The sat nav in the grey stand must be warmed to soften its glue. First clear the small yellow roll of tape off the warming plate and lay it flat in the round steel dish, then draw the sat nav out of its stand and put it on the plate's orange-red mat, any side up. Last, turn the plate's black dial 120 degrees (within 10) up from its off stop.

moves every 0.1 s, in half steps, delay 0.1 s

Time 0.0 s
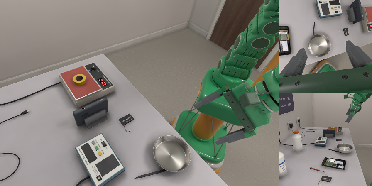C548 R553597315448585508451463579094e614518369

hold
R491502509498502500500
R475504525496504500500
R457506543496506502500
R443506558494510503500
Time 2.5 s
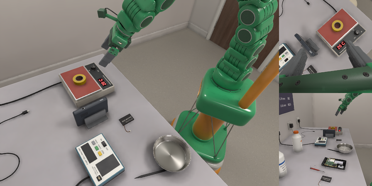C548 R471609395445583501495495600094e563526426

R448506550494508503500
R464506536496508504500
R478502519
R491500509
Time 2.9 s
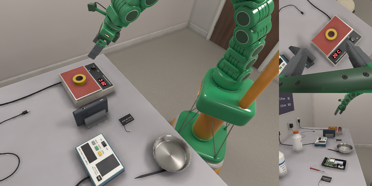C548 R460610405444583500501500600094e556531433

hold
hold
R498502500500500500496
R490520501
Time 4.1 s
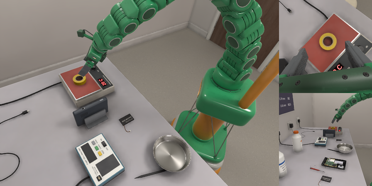C548 R444643410444583501501500600090e536551430

R481542504
R492522503
R498506502
R500500500
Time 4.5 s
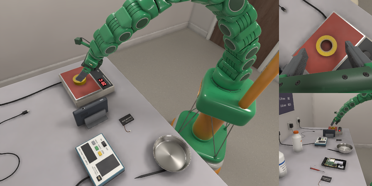C548 R441649411444583500501500600090e533556429

hold
R498502500
R492512499
R486526498
R482536500
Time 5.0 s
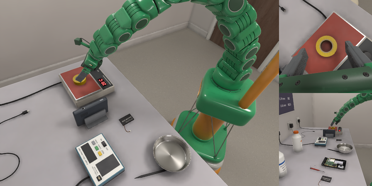C548 R440651411444583500501500600090e531558429

R482540500502500500500
R484536500
R486528500
R492512501
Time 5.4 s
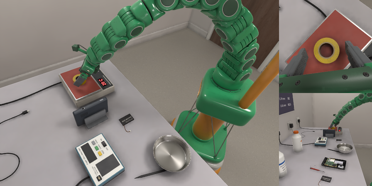C548 R437659411444583501501499600090e526564426

hold
hold
hold
hold
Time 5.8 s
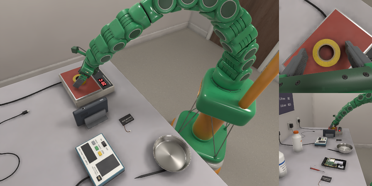C548 R436660411444583501501499600090e526564426

R500500500
R500500500500500500465
hold
hold
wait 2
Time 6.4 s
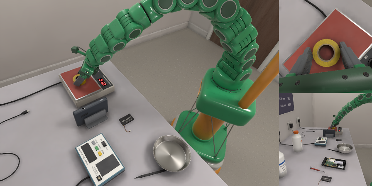C548 R436660411444583501501499600060e526564426

hold
R502486498500498500493
R505464495500494500504
R514440488500490500500e528470519
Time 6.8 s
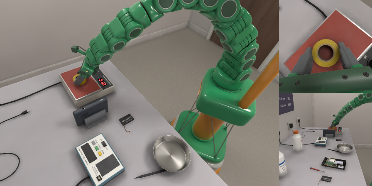C548 R436657410444583500499499600060e528562427

R529424475500486500500
R549430461500484500500
R568448450500482500500
R582474439498482498500
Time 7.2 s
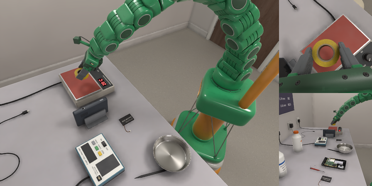C548 R444643404443582495489499599060e535554430

R588490434498484498500
R591498432498484498500
R591502432500484498500
R593504432500482496500
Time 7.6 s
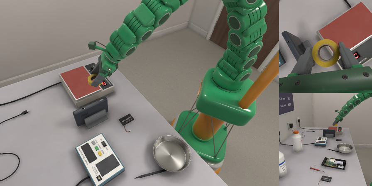C548 R465641388444582487476499597060e549543423

R591500432498482498500
R593504432498484498500
R590502434498484498500
R593502432498484498500
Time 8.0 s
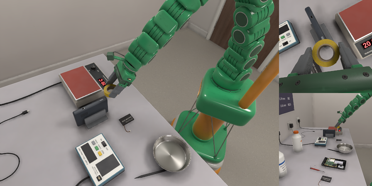C548 R485641374446582480465499594060e561538415

R591502432500484498500
R593504432500484496500
R593502432498484496500
R591500432498484498500
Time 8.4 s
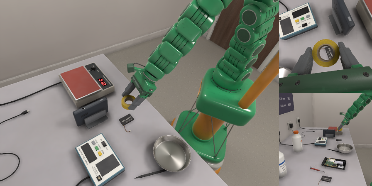C548 R502641361449582475456500590060e571535407

R593502432500484498500
R593506432500482498500
R593506432500482498500
R591506432500484498500
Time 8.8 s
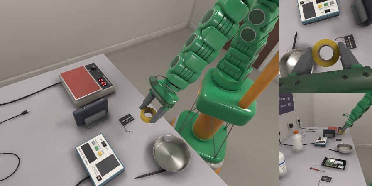C548 R524641345453582468444500583060e587533396

R591508430500484498500
R589512432498484498500
R584516437498486498500
R569516448500488498500
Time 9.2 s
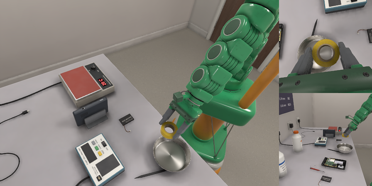C548 R542642331457582463435500576060e600533386

R549514463500490498500
R529510479
R513504491500498500500
hold
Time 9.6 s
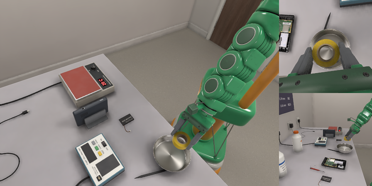C548 R549644325459583461431500573060e604534381

hold
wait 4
R494520499
R490542497
R487562494e496546447
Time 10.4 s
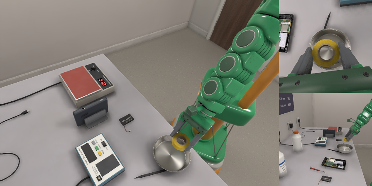C548 R548649325459583461432500573060e604537377

R485572494
R487566494
R493554495
R494548497
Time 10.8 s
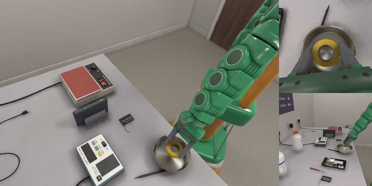C548 R546663324459583461432500573060e603548366

R496542498
R498530498
R500520498e493516489
R500510500
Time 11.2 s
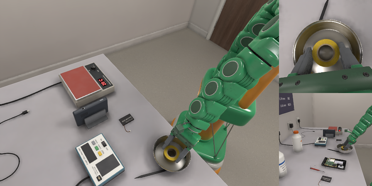C548 R545670323459582461432500573060e603555361

hold
hold
R500500500500500500500
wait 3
R500500500500500500515
hold
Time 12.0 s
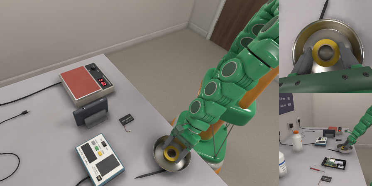C548 R545670323458582461432500573061e603555361

hold
hold
R502490502
R504470504
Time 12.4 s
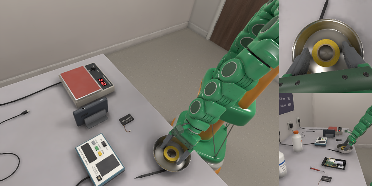C548 R545670323459582461432500573075e603555361

R501446510498502502500
R491422521496504504500
R472416533496504504500
R446428544498504504500
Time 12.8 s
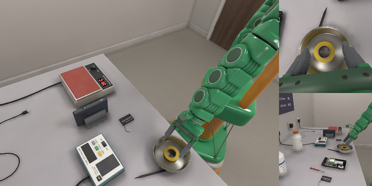C548 R543655328456581460433500574075e603543373

R425442552497504506500
R413460554497504506500
R407468555498504504500
R407470557496504504500
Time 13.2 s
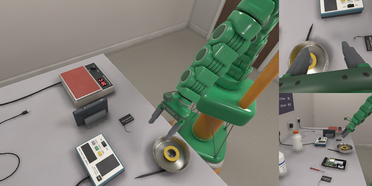C548 R528646338453579459435500576075e593537385

R409472558495504505500
R411474558497502506500
R409474556497502506500
R405474555497504506500
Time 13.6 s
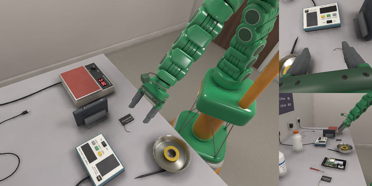C548 R505639351450576458436500577075e573536408

R407478555497504506500
R409482556496504504500
R407484555495504505500
R411490554497504506500
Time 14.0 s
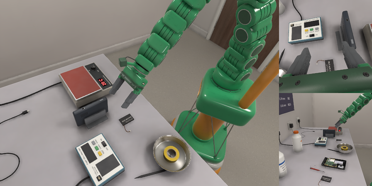C548 R484635364447573457438501578075e558541428

R424494545498504504500
R442498533
R466500518500502504500
R485498508
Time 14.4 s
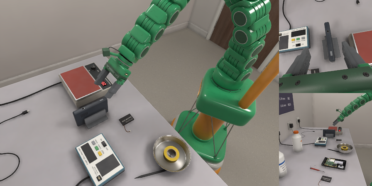C548 R472634371445572457439501579075e551549439

hold
R498498498500500500500
hold
hold
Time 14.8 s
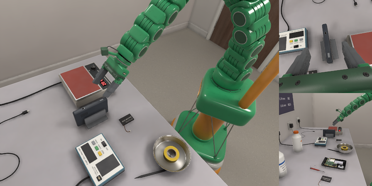C548 R471634372444571457440500580075e550549439

R491516491500500500476
R480534484
R473546477
R469550474
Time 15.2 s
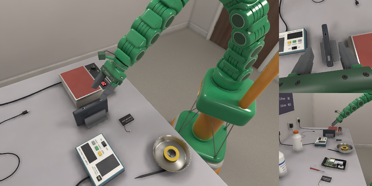C548 R467640369444571457440500580051e546553435

R467554474500498502500
R469550474
R472542481
R478532485
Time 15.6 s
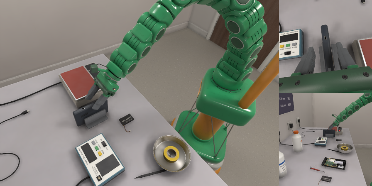C548 R460651364444571457439500579051e539562428

R487516492
hold
hold
hold
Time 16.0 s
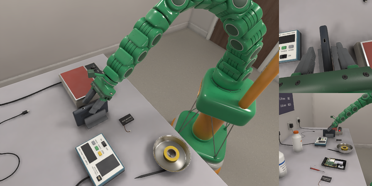C548 R459653363444571457439500579051e537564427

R500500498500500500461
hold
hold
hold
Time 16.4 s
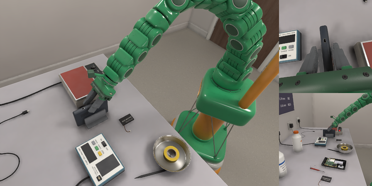C548 R459653362444571457439500579030e537564426

hold
hold
R500496500
R500476500
R500456500500500500490
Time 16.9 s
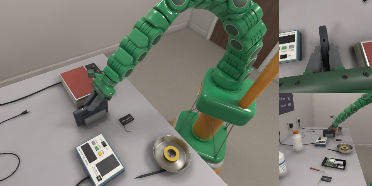C548 R459653362444571457439500579020e537564427

R502442502
R500436502
R495440507500504500500
R491448511500510502500e514474504
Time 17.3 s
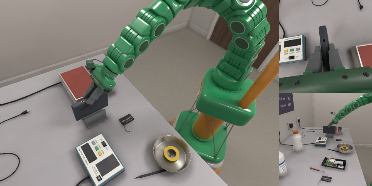C548 R459639363444571457440500580020e542559431

R487466521500520500500e512468487
R484482530500530500500e508458467
R482494536500534500500e506454448
R479496540500536500500e507460440
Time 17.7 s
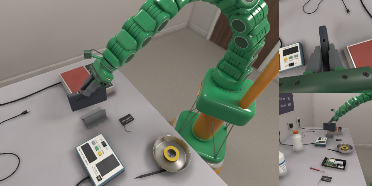C548 R455634369436571469456500590020e544551424

R479496540500536500500
R481496538500536500500
R481498542500538500500
R479498544500538500500
